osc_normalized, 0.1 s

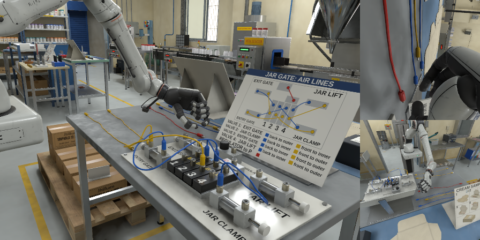R 753 -111 43, -2 -82 -57, 100 -3 0, 11, tips 25 44 154, 25 90 156, 9 62 105, -14 57 94, -30 55 85. Base. Camera -2 -849 390, 63 72 -29, 76 -65 2

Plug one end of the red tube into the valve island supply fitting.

[-0.008, -0.016, -0.048, -0.001, 0.001, 0.014, 0.84, 0.000, 0.000, 0.000, 0.000, 0.000, 0.000, 0.000, 0.000, 0.000, 0.000, 0.000, 0.000, 0.000, 0.000, 0.000, 0.000, 0.000, 0.000]
